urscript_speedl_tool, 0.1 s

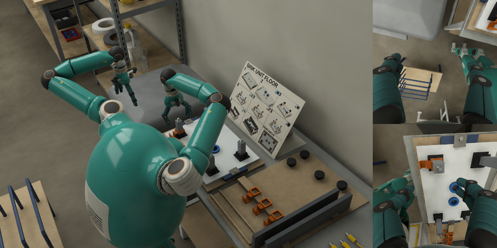R -144 1133 1410, 6 100 4, 87 -7 48, 85, tips 0 -52 146, 12 50 147, -12 50 147. L -389 1082 1540, 0 100 0, 63 0 -78, 126, tips 0 75 145, 12 -74 147, -12 -74 147. Base. Camera 2158, -6 64 77, 100 9 0

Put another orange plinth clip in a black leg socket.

speedl(in_tool([-0.273, 0.046, 0.006, 0.00, 0.00, 0.00]), a=5) # right
rq_move(82) # right
set_thumb([0.000, 0.000, 0.000]) # right
set_index([0.000, 0.000, 0.000]) # right
set_middle([0.000, 0.000, 0.000]) # right
speedl(in_tool([0.000, 0.000, 0.000, 0.00, 0.00, 0.00]), a=5) # left
rq_move(0) # left
set_thumb([0.000, 0.000, 0.000]) # left
set_index([0.000, 0.000, 0.000]) # left
set_middle([0.000, 0.000, 0.000]) # left
set_base([0.000, 0.000, 0.00])
